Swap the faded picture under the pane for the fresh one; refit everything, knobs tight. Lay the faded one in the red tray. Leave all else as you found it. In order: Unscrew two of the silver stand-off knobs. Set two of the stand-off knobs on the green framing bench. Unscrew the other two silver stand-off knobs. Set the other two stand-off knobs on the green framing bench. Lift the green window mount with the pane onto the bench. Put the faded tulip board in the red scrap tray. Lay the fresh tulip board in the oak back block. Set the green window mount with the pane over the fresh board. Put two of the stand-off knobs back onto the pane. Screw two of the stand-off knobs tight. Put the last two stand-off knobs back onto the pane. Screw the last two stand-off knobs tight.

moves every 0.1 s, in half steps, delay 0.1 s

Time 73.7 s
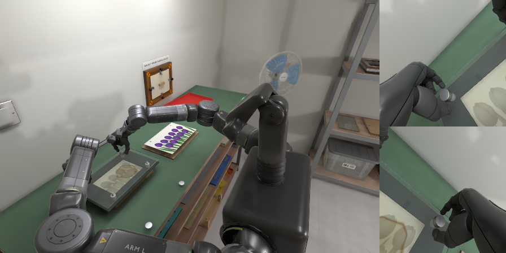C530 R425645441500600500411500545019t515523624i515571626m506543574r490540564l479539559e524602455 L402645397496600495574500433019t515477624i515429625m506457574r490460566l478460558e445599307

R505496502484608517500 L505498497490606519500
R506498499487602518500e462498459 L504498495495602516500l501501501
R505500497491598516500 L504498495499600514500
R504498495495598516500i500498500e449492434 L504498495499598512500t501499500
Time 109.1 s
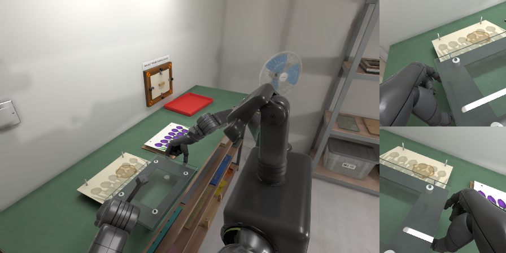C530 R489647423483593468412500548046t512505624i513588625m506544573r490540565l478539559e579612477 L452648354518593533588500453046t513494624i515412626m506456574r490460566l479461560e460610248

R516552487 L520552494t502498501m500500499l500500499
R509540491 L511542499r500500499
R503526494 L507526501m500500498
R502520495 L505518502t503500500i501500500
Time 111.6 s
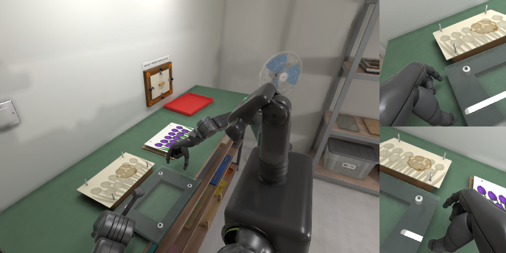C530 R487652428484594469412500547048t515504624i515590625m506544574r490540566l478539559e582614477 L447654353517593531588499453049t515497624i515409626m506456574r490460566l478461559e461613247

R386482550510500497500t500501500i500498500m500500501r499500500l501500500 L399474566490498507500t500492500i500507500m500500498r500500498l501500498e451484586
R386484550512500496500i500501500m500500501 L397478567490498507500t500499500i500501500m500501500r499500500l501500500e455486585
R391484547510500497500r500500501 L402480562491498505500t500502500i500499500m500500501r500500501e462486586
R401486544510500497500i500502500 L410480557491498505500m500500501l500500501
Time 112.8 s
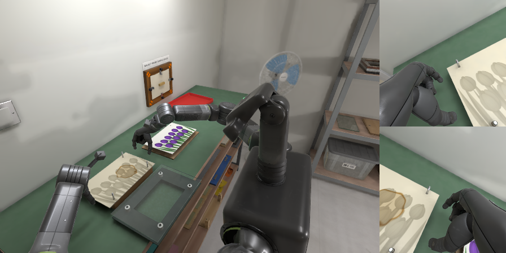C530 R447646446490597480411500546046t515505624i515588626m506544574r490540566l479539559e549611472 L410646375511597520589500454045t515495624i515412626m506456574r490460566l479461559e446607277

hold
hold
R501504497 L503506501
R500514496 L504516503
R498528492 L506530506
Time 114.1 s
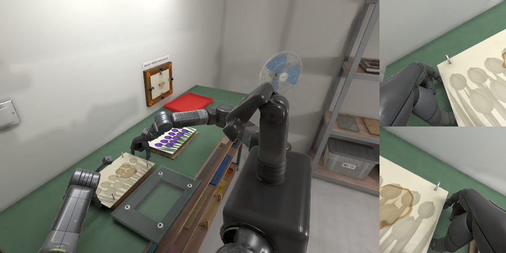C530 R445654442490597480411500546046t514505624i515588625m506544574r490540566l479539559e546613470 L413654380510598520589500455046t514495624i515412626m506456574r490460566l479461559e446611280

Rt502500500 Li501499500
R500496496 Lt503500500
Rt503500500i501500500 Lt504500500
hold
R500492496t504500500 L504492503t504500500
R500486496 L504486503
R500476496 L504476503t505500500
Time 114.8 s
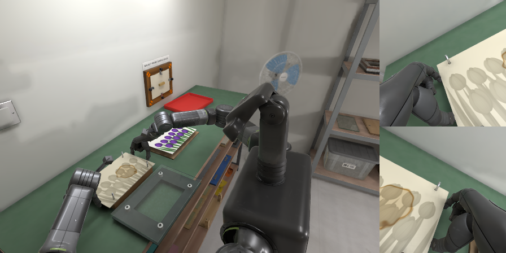C530 R445654442490597480411500546046t513505624i514588625m506544574r490540566l479539559e546613470 L413654380510598520589500455046t513495624i515412626m506456574r490460566l479461559e445611281

R502468495t505500500i502500500 L505468502e499482503
R502462495 L505462502e499478507
R502460495 L505458502t505500500i501500499
R499456494 L504458503
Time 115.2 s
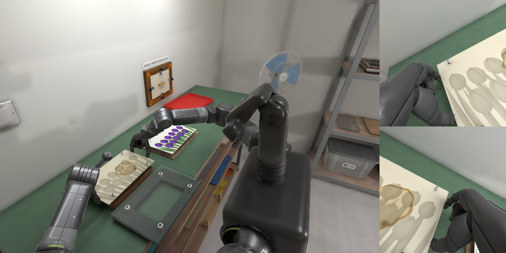C530 R445649442490597480411500546046t514505624i515588625m506544574r490540566l479539559e546612470 L413649380510598520589500455046t514495624i515412626m506456574r490460566l479461559e445608281

R499458494 L504460503t506500501i502500500
R499462494 L504464503
R500472496 L505470504
R502480495t505499501 L505478504
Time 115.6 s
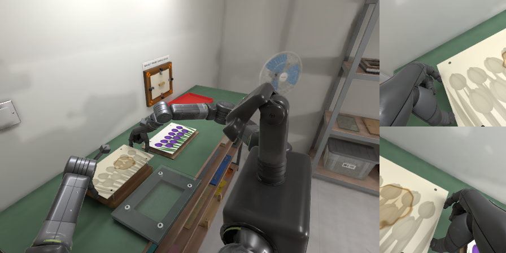C530 R445642442490597480411500546046t514505624i515588625m506544574r490540566l479539559e545608470 L413642379510598520589500455046t515495625i515412625m506456574r490460566l479461559e446605281

hold
R501494493
Rt505500500 Li500499500
Lt506500499
Rt502499500i500498500
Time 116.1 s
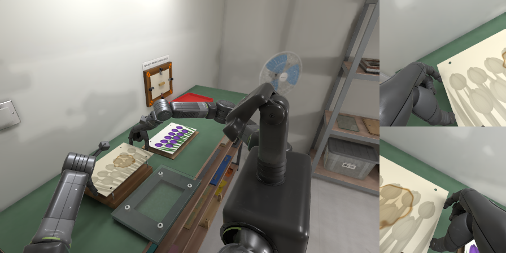C530 R445640442490597480411500546046t515505625i515588625m506544574r490540566l479539559e545608470 L412640380510598520589500455046t514495625i515412625m506456574r490460566l479461559e446604281

Rt501499500m500500499r500500499l500500499
Rt501500500
Rm500500498 B500496500
B501490500
Rr500500499 Lt505499501i500500501 B502482500
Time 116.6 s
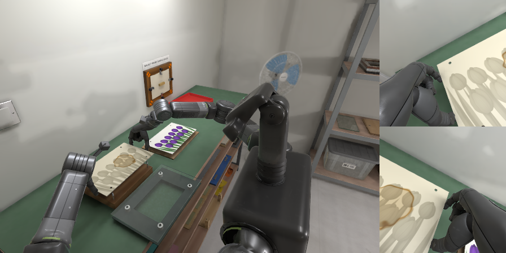C530 R445640442490597480411500546046t513505624i514587625m506544573r490540565l479539558e545608470 L413640380510598520589500454046t515495624i515412625m506456574r490460566l479461559e446604282

B503475500
B504468500
Lt503498500i501499500 B505461500
Ri501500500 Lt501498500m500500499r500500499 B506455500
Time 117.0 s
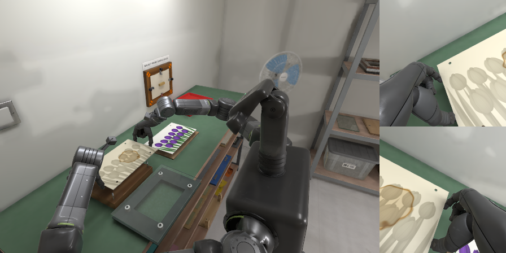C530 R449640452490597480411500546046t513505624i514587625m507544572r490540564l479539558e549608479 L416640389510598520589501454046t515495624i515412626m506456574r490460566l479461559e449604291

Li500499499l500500499 B506450500
Lt501499500m500500499r500500498 B506445500
L506496503i501501500m500500499 B507440500
B508436500
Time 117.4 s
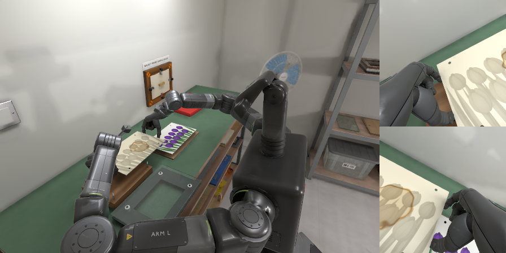C530 R456640471490597480411500546046t513505624i514588625m507544572r490540564l479539558e556608499 L424640409510598520589500455045t513494624i514411625m506456573r490460565l479461559e457604310

Li501502500 B508434500
B508431500
B508429500
B509429500
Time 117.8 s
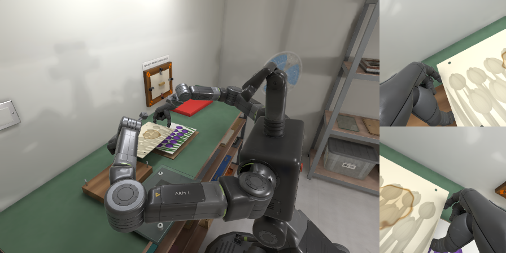C530 R466640497490597480411500546046t513505624i514588625m507544572r490540564l479539558e566608525 L434640435510598520589500455044t513493624i515412625m506456573r490460564l478461558e467604337

B509428500
B508430500
B508430500
B508433500
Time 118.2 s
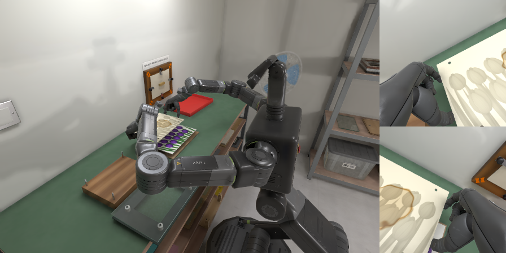C530 R478640526490597480411500546046t513505624i514588625m507544572r490540564l479539558e577608553 L445640463510598520589500455044t513494624i515412625m506456573r490460564l478461558e478604365

B508435500
B507440500
B507444500
B506450500
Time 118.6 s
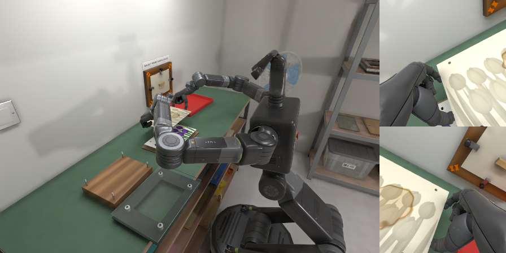C530 R488640552490597480411500546046t513505624i514588625m507544572r490540564l479539558e588608579 L456640489509598520589500455044t513494624i515412625m506456573r490460564l478461558e489604391

B505455500
B505461501
B504468501
B503475500
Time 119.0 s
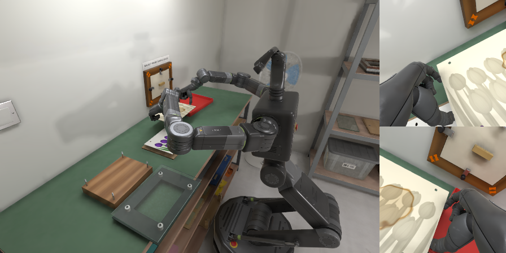C530 R495640570490597480411500546046t513505624i514588625m507544572r490540564l479539558e595608597 L463640507509598520589500455044t513494624i515412625m506456573r490460564l478461558e496604409

B502482499
B501489500
hold
hold
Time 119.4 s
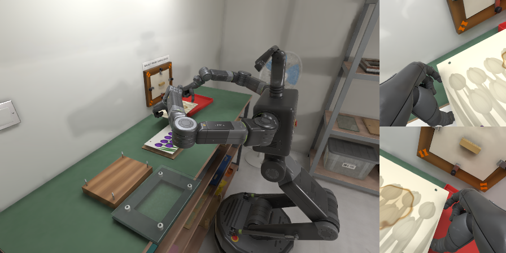C530 R498640578490597480411500546046t513505624i514588625m507544572r490540564l479539558e598608605 L466640515509598520589500455044t513494624i515412625m506456573r490460564l478461558e499604416

hold
hold
hold
R506498511 L508498516500502500500
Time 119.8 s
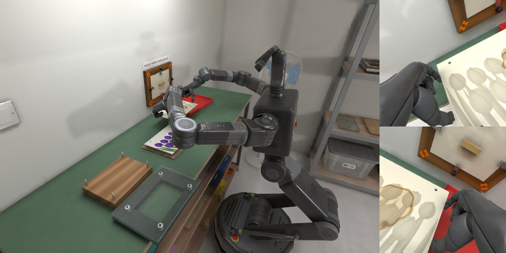C530 R498640577490597480411500546046t513505624i514588625m507544572r490540564l479539558e598608605 L466640514510598520589500455044t513494624i515412625m506456573r490460564l478461558e499604416

R511500524500500500500 L512500530
R519504544500502500500 L518504554502504499500
R527506563500504500500 L521506573502504499500
R533508578 L526508591500506500500
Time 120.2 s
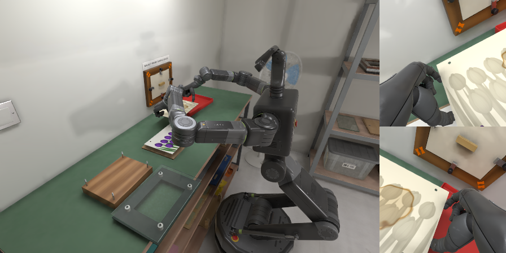C530 R500641582490598480412500547046t513505624i514588625m507544572r490540564l479539558e600608606 L467641520510598520589500454044t513494624i514412625m506456573r490460564l478461558e498605421

R535508586500504500500 L527508597500506500500e497498592
R536510588500504500500 L528510599500506500500e503498594
R535510586500504500500 L528510599502506499500e507500594
R535510586500504500500 L528510599502506499500
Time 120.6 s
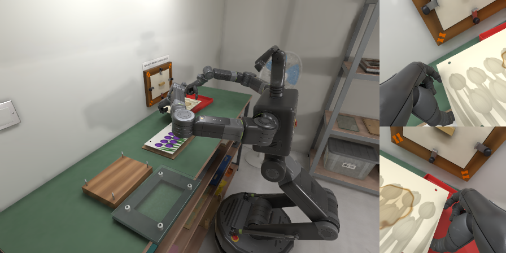C530 R506643598490598481413501550046t513505624i514588625m507544572r490540564l479539558e609610609 L471643537511598519587500451044t513494624i514412625m506456573r490460564l478461558e498605437

R534510584500504500500e536504508 L527510597
R533508587500506500500e532502505 L527510597501506502500
R535508586e530502505 L528510599501506502500
R534508584500504500500 L527510597501506502500
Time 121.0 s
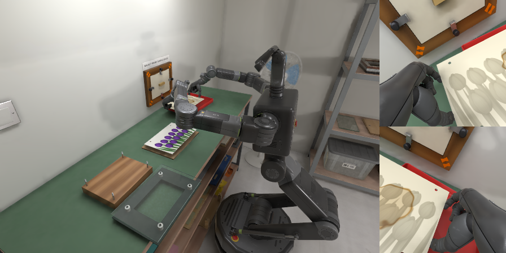C530 R513646616489598481415501553046t513505624i514588625m507544572r490540564l479539558e617611611 L476646557512597519585499448044t513494624i514412625m506456573r490460564l478461558e501605455

R534510584500504500500 L527510597502506499500
R532508581500504500500 L527508592
R527506572501504502500 L524508583502504499500
R522504554501504502500 L521504564501504502500
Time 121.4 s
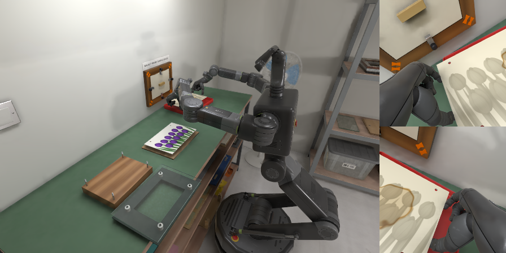C530 R519648634489597481417502555046t513505624i514588625m507544572r490540564l479539558e621613612 L480648575513597518584499445044t513494624i514412625m506456573r490460564l478461558e509607474

R514502535 L515502544
R508498514 L510498522
hold
hold
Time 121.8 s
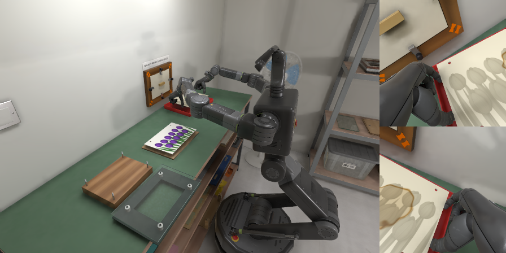C530 R522650643488597481418501557046t513505624i514588625m507544572r490540564l479539558e622614612 L483650585513598517583499444044t513494624i514412625m506456573r490460564l478461558e517608485

hold
hold
R498498496 L506502499
R497504495 L505506497
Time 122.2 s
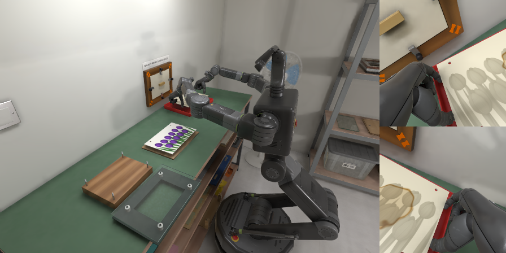C530 R523650643488597481418501557046t513505624i514588625m507544572r490540564l479539558e622614612 L482650585513598518583499444044t512494624i515412625m506456573r490460564l478461558e517608485

R498512492 L503516496502500499500
R498520492 L503522496
R499526494 L505528497
R499528494503498501500 L505528497e501512502
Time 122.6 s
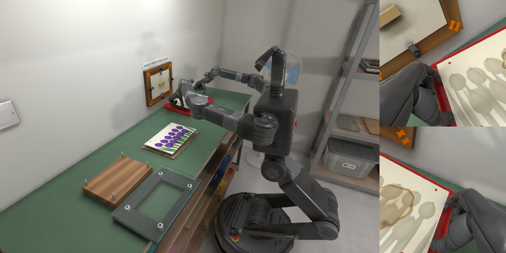C530 R522652643488597481418501557046t513505624i514588625m507544572r490540564l479539558e622615612 L482653585513597518583499444044t513494624i515412625m506456573r490460564l478461558e516610484

R499524494 L504526500e505510504
R499520494 L504520498
R499510494500500500500 L504512500
R499504494
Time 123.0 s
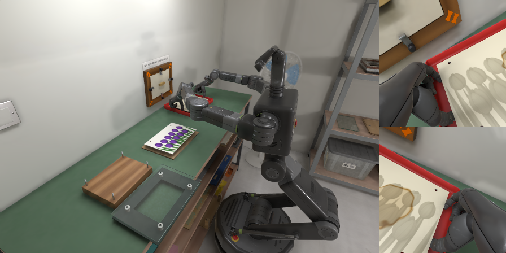C530 R522658643488598482417500556046t513505624i514588625m507544572r490540564l479539558e623617612 L483659585513597518583499444044t513494624i514412625m506456573r490460564l478461558e516612484

R499500494 L504500500
hold
hold
hold
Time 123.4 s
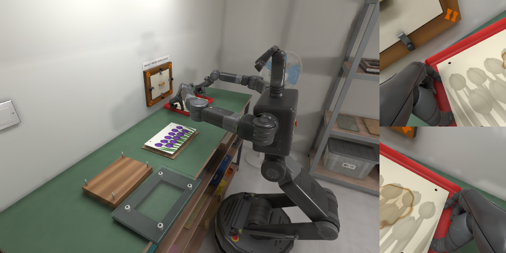C530 R522659643488598482418500557046t513505624i514588625m507544572r490540564l479539558e623617612 L483659585513597518583499444044t513494624i514412625m506456573r490460564l478461558e516613484

R500496496 L503500496
R501496497m500500501 L502500495t503500500
R503494501t502499500i501501501r500500501 L500500491t502501500i500499500r500500501
R504494503t502497500i501503501m500500501l500500501 L497498490t502504500i500497500m500500501l500500501
R504486503t501496500i500505500m500500501r500500501 L497488490t501505500i500495500r500500502
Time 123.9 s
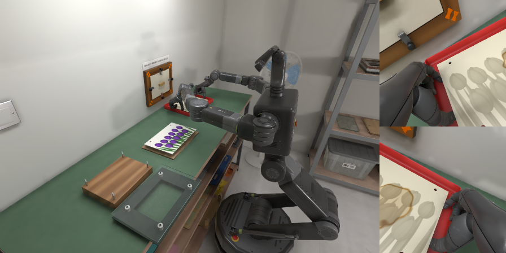C530 R523659643488598482417500556047t514505624i515589626m506544573r490540565l479539558e623617612 L482659584513597518583499444045t514494624i515412625m506456573r490460565l478461558e515613484

R503474501r500500501e496486500 L499476494t500505500m500500501
R502454499 L500454496503500501500m500500501
R504440498 L501440497t500501500
R503430496 L502428495
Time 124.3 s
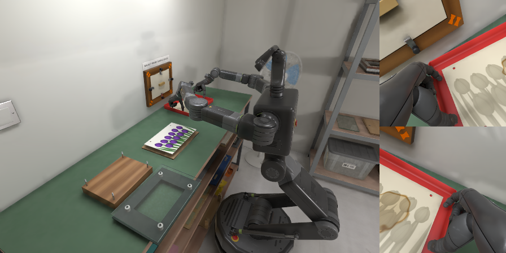C530 R523653644488598482417500556052t515501625i515593625m506544574r490540566l479539559e623615612 L482654584513597519583500444052t515499624i515407625m506456574r490460566l478461559e515611483

R501428497 L503426496
R501438497 L501436497
R501456497 L501456497
R500476496 L503476496
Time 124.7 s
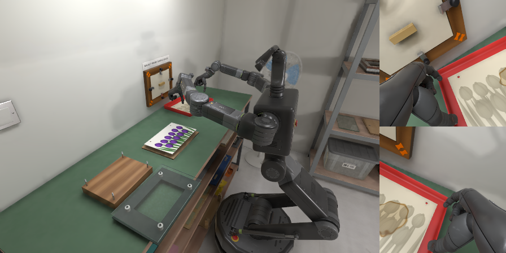C530 R523641644488598482418500557052t515501625i515593625m506544574r490540566l479539559e621611612 L482641584513597519583500444052t515499624i515407625m506456574r490460566l478461559e515605483

hold
R501496497
R501496497
hold
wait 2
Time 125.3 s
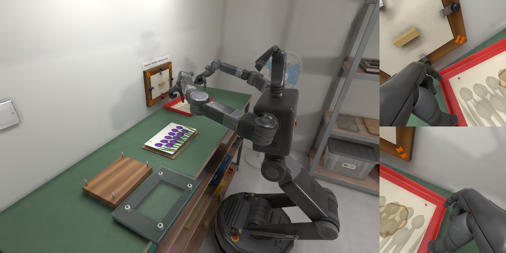C530 R523639644488598482417500556052t515501625i515593625m506544574r490540566l479539559e621610612 L482639584513597519583500444052t515499624i515407625m506456574r490460566l478461559e516603483

R500496496 L499496494
hold
hold
L503498496
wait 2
B500502500
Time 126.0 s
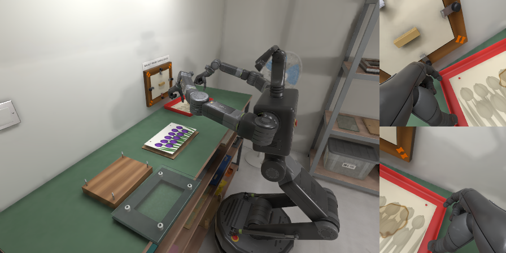C530 R523639643488598482417500556052t515501625i515593625m506544574r490540566l479539559e621610612 L482639583513597519583500444052t515499624i515407625m506456574r490460566l478461559e515603483

B499507500
B498515500
L500496491500500500500 B497523500
B496530500
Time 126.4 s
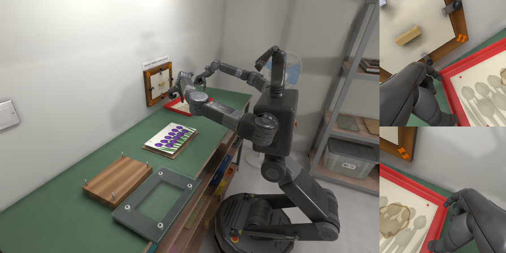C530 R522640642488598482418500557052t515501625i515593625m506544574r490540566l479539559e620610609 L481640581513597519583500444052t515499624i515407625m506456574r490460566l478461559e514603480

B496537500
B495544500
B494550499
B493556499
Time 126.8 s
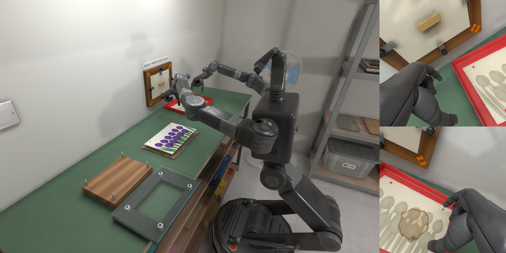C530 R517639629488598482417500556052t515501625i515593625m506544574r490540566l479539559e614610595 L476639569513597519583500444052t515499624i515407625m506456574r490460566l478461559e509603466

B493560500
B492565500
B492569500
B492571499
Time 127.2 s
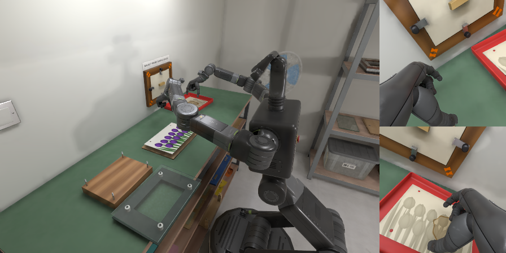C530 R507639604488598482418500557052t515501625i515593625m506544574r490540566l479539559e605610571 L466639543513597519583500444052t515499624i515407625m506456574r490460566l478461559e500603443

B492571499
B491573499
B491574500
B491572500
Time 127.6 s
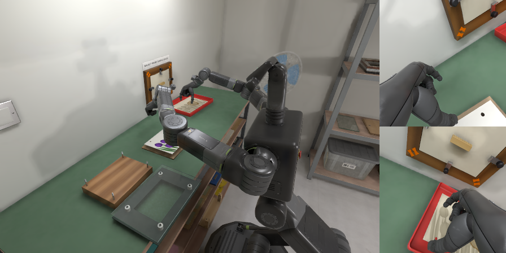C530 R496639575488598482418500557052t515501625i515593625m506544574r490540566l479539559e594610543 L455639515513597519582500443052t515499624i515407625m506456574r490460566l478461559e488603415

B491570500
B492568499
B492566499
B493560499
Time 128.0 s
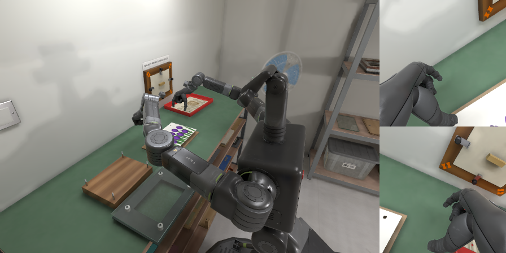C530 R486639547488598482418500557052t515501625i515593625m506544574r490540566l479539559e583610515 L444639487513597519582500443052t515499624i515407625m506456574r490460566l478461559e478603387

B493556500
B494550500
B495544500
B496538500
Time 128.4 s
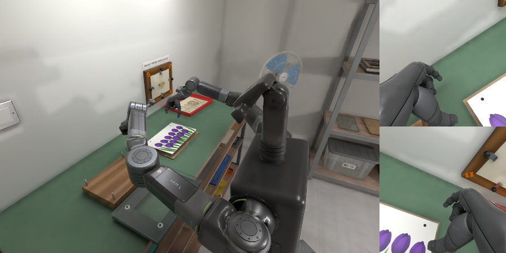C530 R477639524488598482418500557052t515501625i515593625m506544574r490540566l479539559e575610492 L435639464513597519582500443052t515499624i515407625m506456574r490460566l478461559e469603365

B496530500
B497523500
B498515500
B499508500
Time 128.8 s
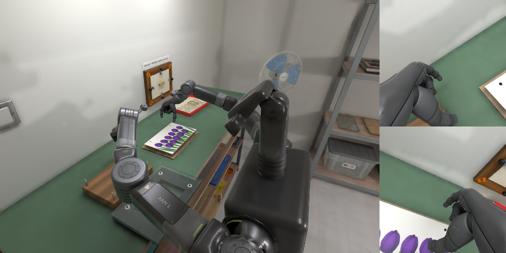C530 R472639512488598482418500557052t515501625i515593625m506544574r490540566l479539559e569610480 L430639452513597519582500443052t515499624i515407625m506456574r490460566l478461559e464603352

hold
hold
hold
hold
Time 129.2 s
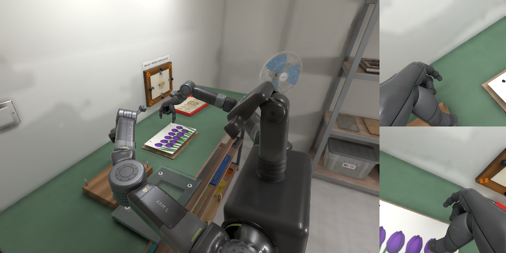C530 R471639510488598482418500557052t515501625i515593625m506544574r490540566l479539559e569610478 L430639450513597519582500443052t515499624i515407625m506456574r490460566l478461559e463603350

hold
hold
hold
hold
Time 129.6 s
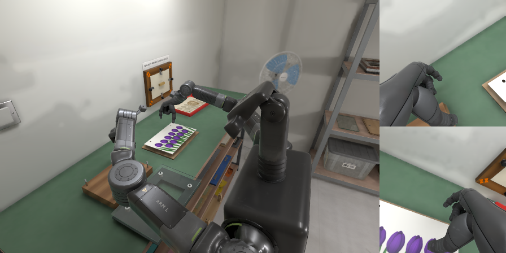C530 R471639510488598482418500557052t515501625i515593625m506544574r490540566l479539559e569610478 L430639450513597519582500443052t515499624i515407625m506456574r490460566l478461559e463603350

R515502508500498500500t500503500i500496500 L518502499500498500500t500496500i500504500
R533508519500496500500 L537510505500496500500t500494501i500506501m500500499r500500499
R559518536500492500500t500508501i500492501m500500498r500500498l500500499 L568520511500492500500t500497500i500503500m500501500r499500500
R578528551501490502500t500499500i500499500m500500501r499500500l500500501 L592526518500490500500t500499500i500501500m500500501
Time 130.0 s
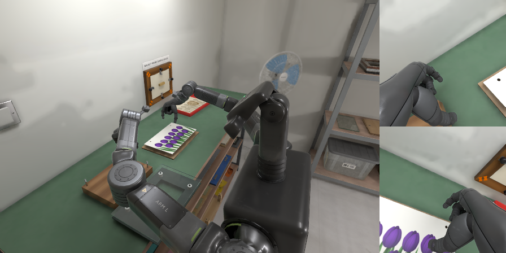C530 R475640513488598482417500555048t515504625i515589625m506544574r490540566l479539559e571610478 L434641451513597519583500445046t515495625i515412626m506456574r490460566l478461559e463604350

R589534559499488503500t500503500i500496500m500499500l501500500 L605532522500488500500m500500501
R586530558499488503500t500498499i500502499m500500501r500500501 L603532522498488501500
R568524545500490500500t500502500i500498500 L581524515498490501500r501500500e527502529
R548514529t500499500i500502500 L555516509500494500500
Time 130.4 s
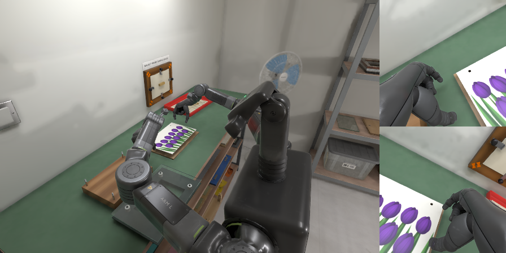C530 R492647525489597481413499549045t515506624i515587625m506543574r490540566l479539559e580614478 L454647456511597520588500452046t515495624i515412625m506457575r490460566l478461559e465606353

R522504511500496500500 L524506503
R508498502
R501498497
hold
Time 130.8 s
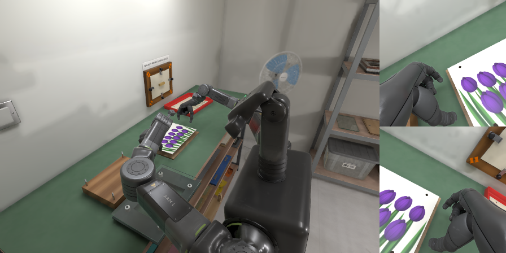C530 R496649527489597480411499546045t515506625i515588625m506544574r490540566l479539559e583615478 L459649457511597520589500453046t515495624i515412625m506457575r490460566l478461559e468606355

L503496496
hold
hold
R500506496 L502506499
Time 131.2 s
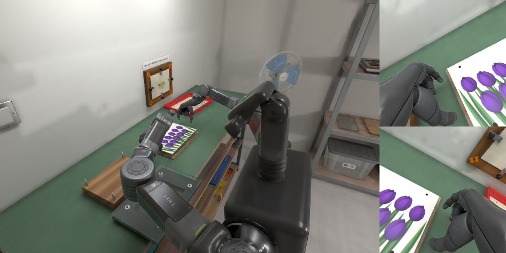C530 R496649527489597480411500546045t515506625i515588625m506544574r490540566l479539559e583615478 L459649457511597520588500453046t515495624i515412625m506457575r490460566l478461559e468605355

R499516494 L505516502
R500530491 L509530504
R500536488 L511534508
R500530487 L512532509
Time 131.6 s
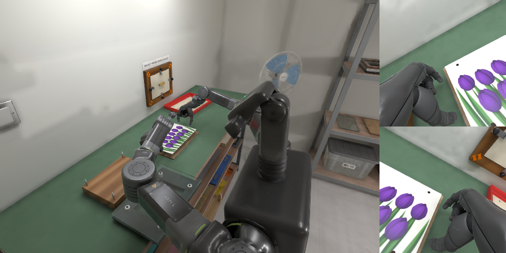C530 R496653527489597480411500546045t515505625i515588625m506544574r490540566l479539559e583616478 L460653458511597520588500453046t515495624i515412625m506457575r490460566l478461559e468607356

R496518484 L510520510
R493508483 L508508511
R493502483 L507502510
R495498487 L506498506
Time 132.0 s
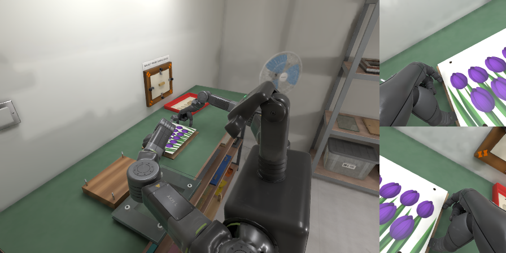C530 R495658524489597480411500546045t515505625i515588625m506544574r490540566l479539559e585617478 L462657461511597520588500453046t515495624i515412625m506457575r490460566l478461559e471610359

R497496490 L505498504
R498496492e498492501
R499496494500500500500e496492502 Lt503500500
Ri502501500 Li501500500
